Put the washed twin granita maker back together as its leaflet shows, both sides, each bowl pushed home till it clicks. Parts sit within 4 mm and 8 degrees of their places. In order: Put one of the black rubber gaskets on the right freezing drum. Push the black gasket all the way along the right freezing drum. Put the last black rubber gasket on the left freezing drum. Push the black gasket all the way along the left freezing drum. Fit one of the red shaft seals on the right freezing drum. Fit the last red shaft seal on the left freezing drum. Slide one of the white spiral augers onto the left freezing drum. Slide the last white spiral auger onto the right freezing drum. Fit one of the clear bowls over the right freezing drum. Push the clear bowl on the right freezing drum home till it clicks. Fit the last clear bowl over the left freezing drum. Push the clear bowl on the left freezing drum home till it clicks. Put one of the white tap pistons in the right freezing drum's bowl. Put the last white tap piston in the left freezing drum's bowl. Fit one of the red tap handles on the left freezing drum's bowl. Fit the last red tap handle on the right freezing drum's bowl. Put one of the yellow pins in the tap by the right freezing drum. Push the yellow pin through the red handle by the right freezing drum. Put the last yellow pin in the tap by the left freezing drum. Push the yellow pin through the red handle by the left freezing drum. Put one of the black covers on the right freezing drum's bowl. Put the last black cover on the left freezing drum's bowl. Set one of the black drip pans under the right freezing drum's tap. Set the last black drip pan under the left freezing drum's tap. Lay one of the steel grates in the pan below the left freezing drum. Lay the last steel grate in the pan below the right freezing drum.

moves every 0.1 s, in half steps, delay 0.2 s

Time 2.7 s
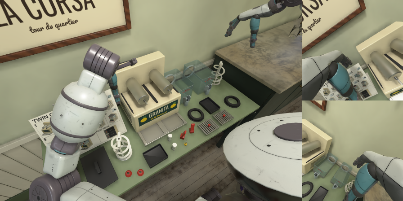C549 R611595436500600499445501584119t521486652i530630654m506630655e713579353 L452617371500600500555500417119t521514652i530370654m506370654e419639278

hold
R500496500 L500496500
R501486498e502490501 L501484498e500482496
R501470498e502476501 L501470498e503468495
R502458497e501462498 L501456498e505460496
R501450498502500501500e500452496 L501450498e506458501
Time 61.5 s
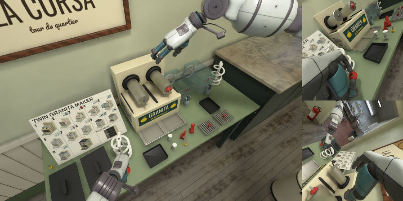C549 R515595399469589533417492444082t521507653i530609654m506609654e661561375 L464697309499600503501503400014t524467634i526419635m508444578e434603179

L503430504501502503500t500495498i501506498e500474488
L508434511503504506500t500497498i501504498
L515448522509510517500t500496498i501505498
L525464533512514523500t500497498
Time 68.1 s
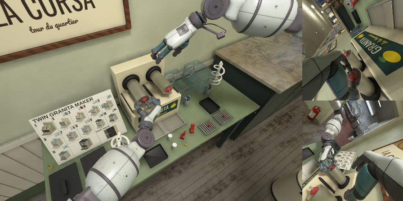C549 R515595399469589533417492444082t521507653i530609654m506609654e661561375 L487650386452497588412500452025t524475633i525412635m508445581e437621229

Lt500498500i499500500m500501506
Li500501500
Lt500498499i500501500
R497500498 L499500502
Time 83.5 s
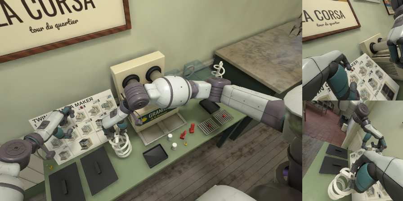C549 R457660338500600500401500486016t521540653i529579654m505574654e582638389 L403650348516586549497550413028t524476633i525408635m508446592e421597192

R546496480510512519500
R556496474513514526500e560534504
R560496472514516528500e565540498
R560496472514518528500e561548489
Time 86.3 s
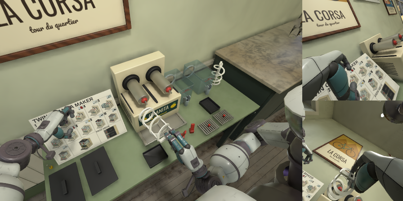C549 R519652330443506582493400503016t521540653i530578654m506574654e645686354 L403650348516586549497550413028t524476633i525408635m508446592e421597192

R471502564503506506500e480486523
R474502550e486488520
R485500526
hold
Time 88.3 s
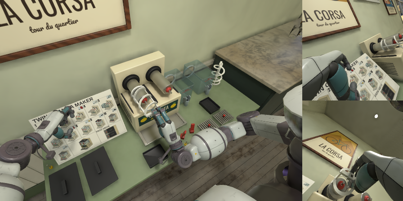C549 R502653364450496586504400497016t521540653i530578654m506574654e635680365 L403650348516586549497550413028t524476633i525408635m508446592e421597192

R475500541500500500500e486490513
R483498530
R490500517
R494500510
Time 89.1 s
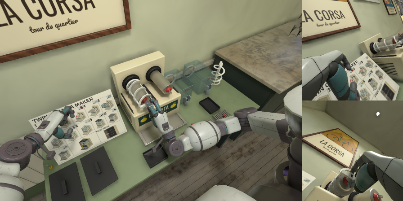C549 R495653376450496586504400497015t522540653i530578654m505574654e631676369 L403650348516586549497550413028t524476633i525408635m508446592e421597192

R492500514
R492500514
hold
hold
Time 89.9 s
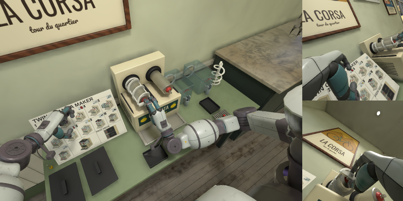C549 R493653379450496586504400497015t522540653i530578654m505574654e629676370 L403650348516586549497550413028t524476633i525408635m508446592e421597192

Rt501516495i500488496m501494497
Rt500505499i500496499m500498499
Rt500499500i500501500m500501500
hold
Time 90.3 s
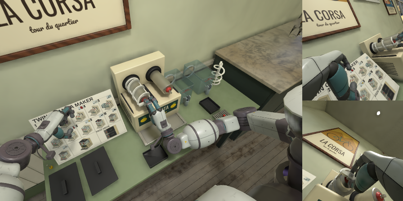C549 R493653379450496586504400497016t522540653i530579654m506574654e629676370 L403650348516586549497550413028t524476633i525408635m508446592e421597192

Ri500501500m500501500
Rt500499500
Rt500497500i500503500m500503500
Rt500492500i500507500m500509500
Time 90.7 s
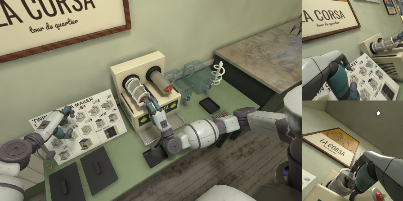C549 R493653379450496586504400497020t522538653i530581655m505576654e629676370 L403650348516586549497550413028t524476633i525408635m508446592e421597192

Rt500489500i500510500m500512500
Rt500492500i500507500
Ri500502500m500505500
Ri500499500
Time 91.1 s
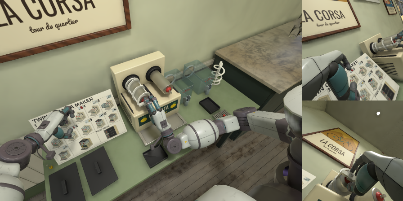C549 R493653379450496586504400497038t522529653i530589655m505586654e629676370 L403650348516586549497550413028t524476633i525408635m508446592e421597192

hold
hold
R501500498
R510500483t500498500i500502500m500502500
R520500465e510504494
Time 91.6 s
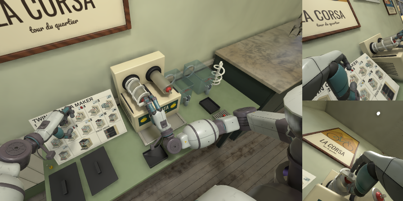C549 R493653379450496586504400497042t521527653i530589655m505589654e629676370 L403650348516586549497550413028t524476633i525408635m508446592e421597192

R527500451e514508492
R531500449e517512486
R528502454e516512484
R520498465
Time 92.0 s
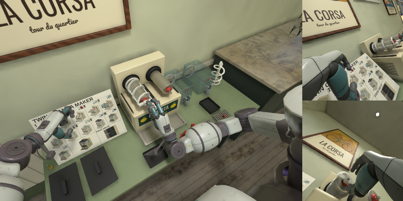C549 R497653371449496586504400497046t521525653i530591655m505591654e631677369 L403650348516586549497550413028t524476633i525408635m508446592e421597192

R510500483
R503502495
hold
hold
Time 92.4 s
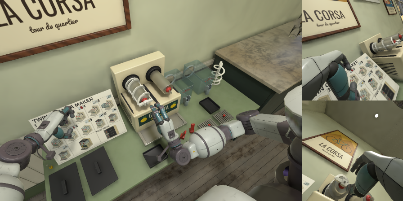C549 R501652365450496586504400497046t521525653i530591655m505591654e634679366 L403650348516586549497550413028t524476633i525408635m508446592e421597192

R500496500e504506489 L500494500
R498482499502500501500e516516459 L500480500e501494498
R500466500e524512438 L500464500502500501500e504488497
R500454500e523498435 L500450500e506482497
R500442500502500501500e518486439 L502440501502500501500e506480497
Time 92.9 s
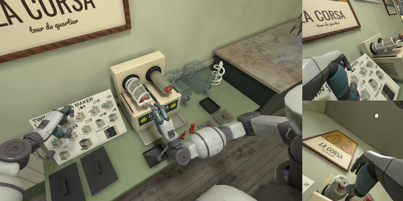C549 R501651366450495586504400497046t521525653i530591655m505591654e635680362 L403648348516586549497550413028t524476633i525408635m508446592e421596192

R500440500e513478448 L501438503e506478497
R500450500e511470460 L499448502e507478499
R500456500502498501500e509464468 L499454502e507480499
R500458500e507462472 L500458500502500501500e507480499
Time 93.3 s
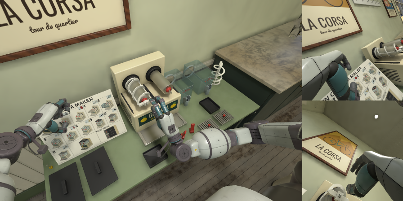C549 R501640366450494587504400496046t521525653i530591655m505591654e639678349 L403637348516585550497551414028t524476633i525408635m508446592e422592191

R500458500e505462471 L501456498e509482500
R501460498e505460471 L501460498e511488501
R501460498e504460468 L498458499e511492504
R500464500e504460468 L500464500e515496506
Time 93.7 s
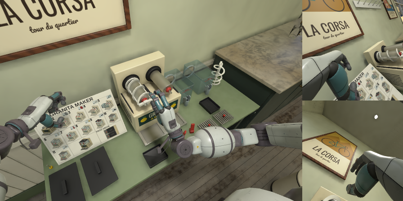C549 R500629366449493586505400495046t521525653i530591655m505591654e640670343 L403626348516585551496552414028t524476633i525408635m508446592e424588191

R501468498e504462464 L500470500498500499500e518506508
R503478499498500499500e506464460 L501482498e522516510
R501496498497500498500e506476457 L501500498497500498500e524528514
R501510498497500498500e503496465 L501514498e518534513
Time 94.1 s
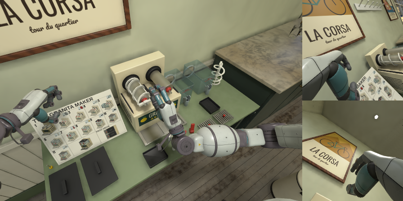C549 R501620366450493586505400495046t521525653i530591655m505591654e642662336 L403617348516585551497552414028t524476633i525408635m508446592e427587192

R501512498 L500516500e508522507
L499504502497500501500e499506502
hold
R500496500
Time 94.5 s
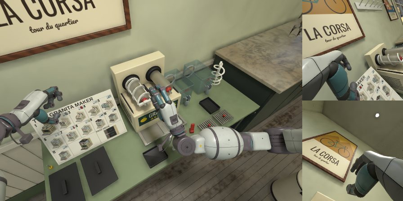C549 R501622365449495586504400497046t521525653i530591655m505591654e643659329 L403619347517585549497550414028t524476633i525408635m508446592e431594194

R502496501499502497500
R508498509495506493500
R519502520492510486500
R528504527489512478500
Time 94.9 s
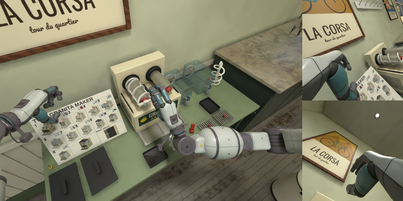C549 R501621366450496586503400497046t521525653i530591655m505591654e643660329 L403619348517586548497549413028t524476633i525408635m508446592e431593194

R534504533487516474500
R538504535485518473500
R536506534486518472500
R535506536486518472500e516498495
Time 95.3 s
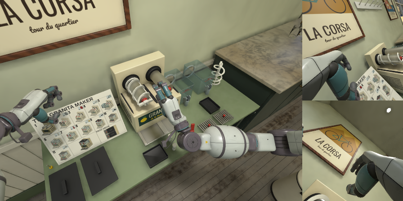C549 R507623371458510590489401505046t521525653i530591655m505591654e648660326 L403619348517586548497549413028t524476633i525408635m508446592e431593194

R534506537486518472500
R536506538486518472500
R537510537484516471500
R536508538483516472500
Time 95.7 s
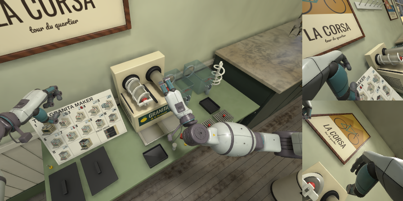C549 R515625379474526593469406518046t521525653i530591655m505591654e651660325 L403618348517586548497550413028t524476633i525408635m508446592e431593194

R537506539483516472500e497494514
R537508539482516471500e495492520
R538508542482516471500e492492523
R537508544482516471500e490490522
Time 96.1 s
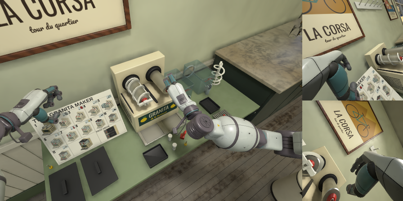C549 R523628388492541591453418533046t521525653i530591655m505591654e652660326 L403618348517586548497549413028t524476633i525408635m508446592e431593194

R539510545479514472500e489490524
R539508545478514474500e489488528
R542512544478512474500
R541508546478512474500
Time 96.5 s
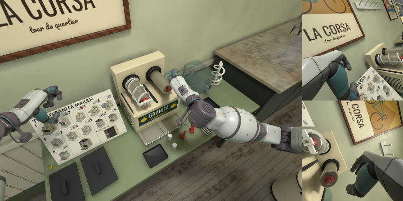C549 R531631396509551586443432546046t521525653i530591655m505591654e651657331 L403618348517586548497549413028t524476633i525408635m508446592e431593194

R542510549476512473500
R543512550475512475500
R545510551474510476500e490478538
R545512551472508477500e494474540
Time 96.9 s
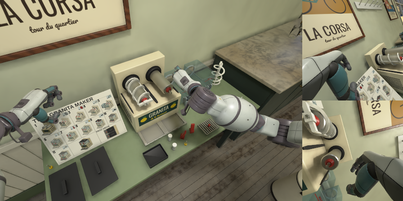C549 R541634405527560575436453561046t521525653i530591655m505591654e649655337 L403618348517586548497549413028t524476633i525408635m508446592e431593194

R546512553472508477500
R550514558471508479500
R552518559470506481500
R555516561469504482500
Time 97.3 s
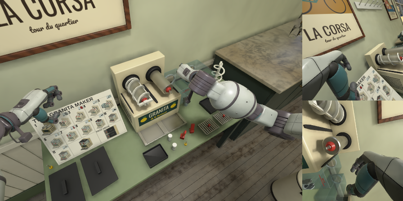C549 R553637417546567558434482573046t521525653i530591655m505591654e647650345 L403618348517586548497550413028t524476633i525408635m508446592e431593194

R560516564467504486500
R565516569465502489500
R566518570464500491500
R566518570465498497500e518466533
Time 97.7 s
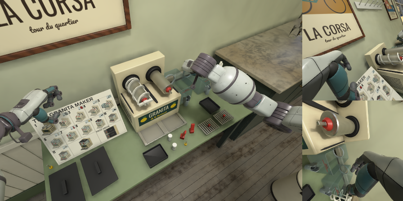C549 R565642429557571541436508576046t521525653i530591655m505591654e648644351 L403618348517586548497549413028t524476633i525408635m508446592e431593194

R568518570465496501500
R572518575465494505500
R575520574466492511500
R579520576471492516500
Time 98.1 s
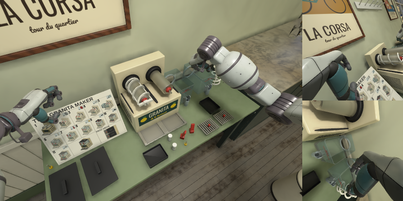C549 R579646443560577522435531570046t521525653i530591655m505591654e651637359 L403618348517586548497549413028t524476633i525408635m508446592e431593194

R579520576474490518500
R580520575478488522500
R581520573484488528500
R579520572490488531500
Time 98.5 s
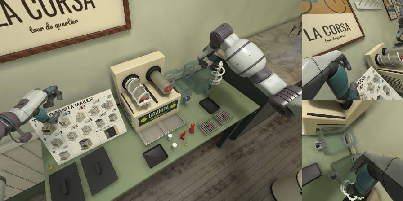C549 R595651459552585506428540557046t521525653i530591655m505591654e655630364 L403618348517586548497549413028t524476633i525408635m508446592e431593194

R578518569493488533500
R576520565495488534500
R572522564497488535500
R569518562497488533500
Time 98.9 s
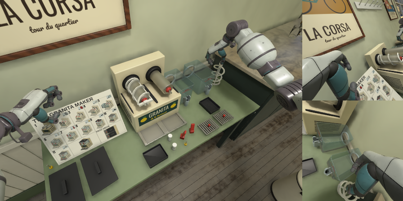C549 R609655473535594501417530547046t521525653i530591655m505591654e660625367 L403618348517586548497549413028t524476633i525408635m508446592e431593194

R563518556499490530500
R551514545501492523500
R534510529500494516500
R517504514
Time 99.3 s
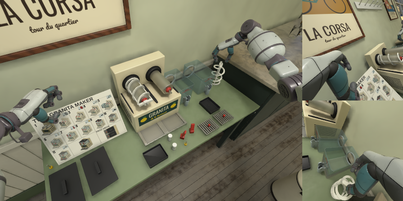C549 R623659486510599499408510538046t521525653i530591655m505591654e660616373 L403618348517586548497549413028t524476633i525408635m508446592e431593194

hold
hold
hold
R499514502
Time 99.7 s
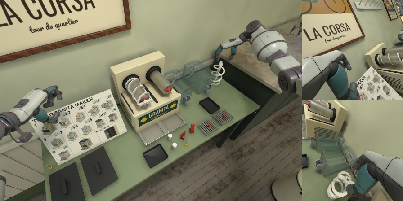C549 R629661492500600499406500535046t521525653i530591655m505591654e659611377 L403618348517586548497549413028t524476633i525408635m508446592e431593194

R498530503
R498538503
R498536503
R499530502
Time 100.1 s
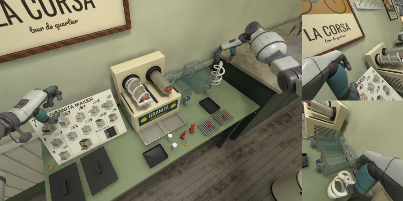C549 R629664492500600499406501535046t521525653i530591655m505591654e658611377 L403618348517586548497549413028t524476633i525408635m508446592e431593194

R500522500
R500510500
hold
hold
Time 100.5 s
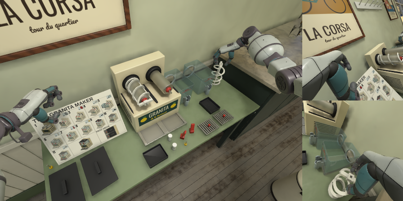C549 R629670492500600499406501535046t521525653i530591655m505591654e657611377 L403618348517586548497549413028t524476633i525408635m508446592e431593194

Rt500502500i500498500m500499500
Rt500505500i500495500m500496500
Ri500495500m500496500
Rt500504500i500495500m500496500
Rt500504500i500495500m500496500
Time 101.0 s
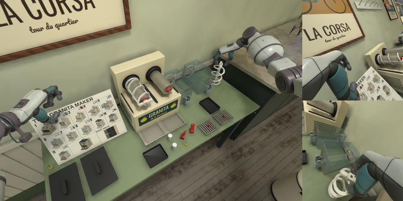C549 R628671492501600499406501535040t522528653i530588655m505589654e656611377 L403618348517586548497549413028t524476633i525408635m508446592e431593194

Ri500495500m500496500
Rt500503500i500495500m500496500
Rt500504500i500495500m500496500
Ri500495500m500496500
